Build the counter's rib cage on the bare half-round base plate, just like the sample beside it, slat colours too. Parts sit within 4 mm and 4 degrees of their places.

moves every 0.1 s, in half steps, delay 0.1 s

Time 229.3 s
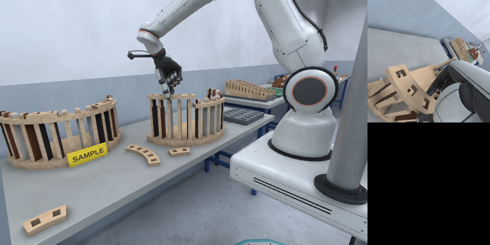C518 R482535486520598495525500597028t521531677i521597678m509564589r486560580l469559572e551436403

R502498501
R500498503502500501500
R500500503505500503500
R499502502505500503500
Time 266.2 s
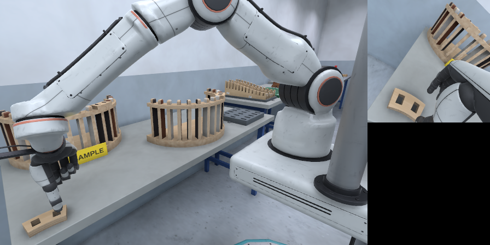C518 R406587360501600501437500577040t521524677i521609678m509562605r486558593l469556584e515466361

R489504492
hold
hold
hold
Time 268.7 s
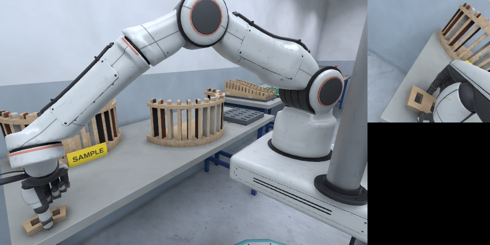C518 R401599356499600500433499574026t521534676i521601678m509562601r486557590l470557581e510475359

R506488499r500500496
R507470500500502497500m500500496r500501496l500501497
R511448508500508500500m500500496r500501496l500501497
R523440519500516500500
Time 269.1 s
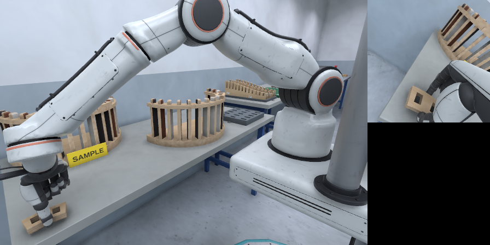C518 R402595356500600500434500575026t521534677i521600678m509562596r486558585l470558577e511474359

R537446531498526499500m500500496r499501496l500501497
R545456537500534497500
R549460542501538498500m500501497r499501497l500501497
R550460543501538498500
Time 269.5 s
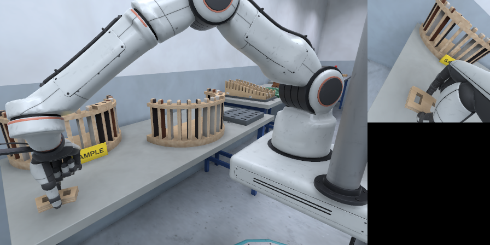C518 R409584363499600500451500587026t521534677i521600678m509562591r486559581l469559574e516465361

R550458543500538497500m500502498r500502499
R549458542500538497500
R550458543501540498500
R549460542502538497500
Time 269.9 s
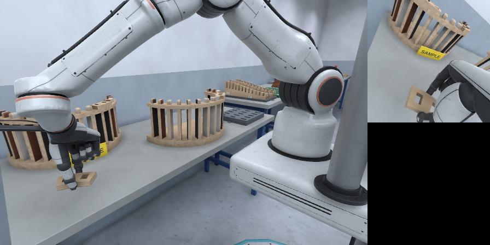C518 R420575372499600499478500598027t521534677i521600678m509564589r486560580l469560572e520458363

R550458543501538496500
R549460542500538497500
R550458543501540498500
R550458543502540497500
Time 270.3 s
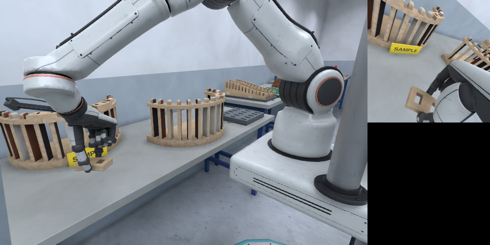C518 R430566382499600500507501600027t521534677i521600678m509564589r486561580l469559572e524453367

R549458542501538496500
R549460542500538497500
R549460542500538497500
R550458543500538497500
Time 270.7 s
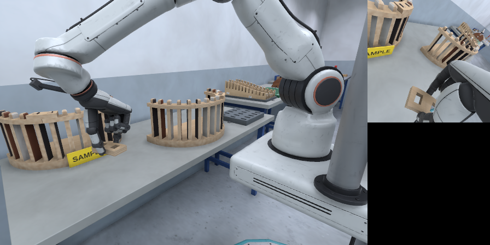C518 R440558391499600500536501593027t521534677i521600678m509564589r486561580l469559572e527449371

R550458543501538498500
R549460542501538498500
R549458542500540497500
R549458542500538497500
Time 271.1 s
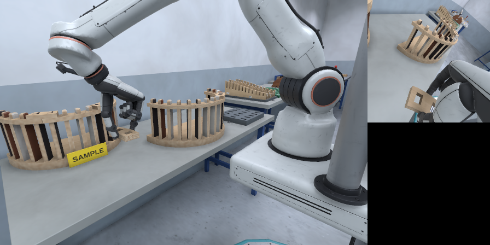C518 R451549400499600500561501579027t521534677i521600678m509564589r486561580l469559572e532445376

R549458542501538496500
R549460542501538496500
R548460543501538498500
R549460545501538498500
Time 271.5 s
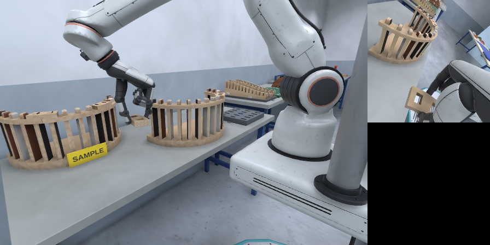C518 R461540410499600500581501558027t521534677i521600678m509564589r486561580l469559572e536441382

R548458543500538497500
R549458542500538497500
R549458542501538498500
R549460542501538498500
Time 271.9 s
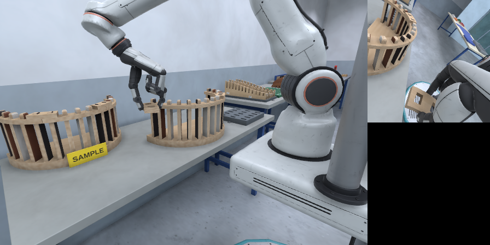C518 R471531419499600500595501533027t521534677i521600678m509564589r486561580l469559572e541438387

R546462545500540497500
R545468547500538497500
R544476548500538497500
R543482550501538498500
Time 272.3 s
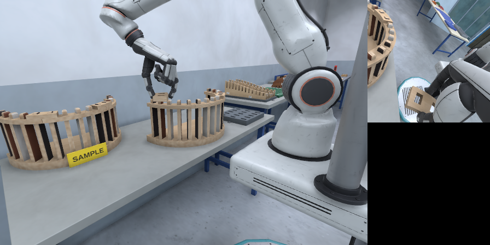C518 R481523429499600500600501504027t521534677i521600678m509564589r486561580l469559572e546436392

R538494554500538500500
R535500554498538499500
R533508557500538497500
R530512558501536498500
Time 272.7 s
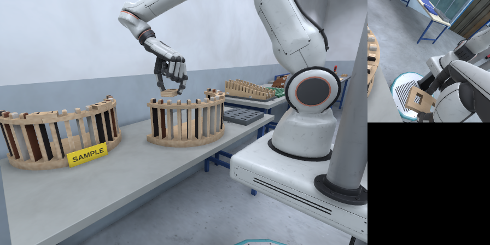C518 R489522441500600500597500474027t521534677i521600678m509564589r486561580l469559572e548436399

R532512559500536500500
R532512559500536500500
R530512558502536501500
R531514556502536501500
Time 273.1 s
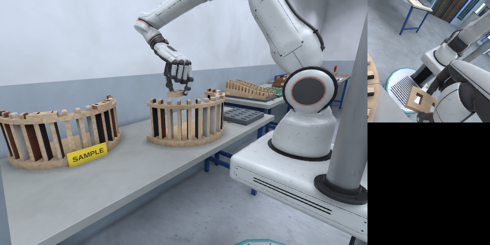C518 R496526454500600500585500448027t521534677i521600678m509564589r486561580l469559572e548439407

R533512557502536501500
R532512559500538500500
R532512559500538500500
R530512558502536501500
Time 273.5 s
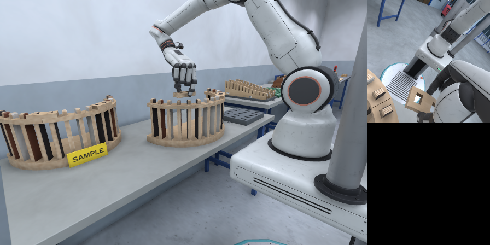C518 R502529467500600500567499425027t521534677i521600678m509564589r486561580l469559572e549442416

R530510558502536501500
R530512558500536500500
R530512555502536501500
R529510550502532501500
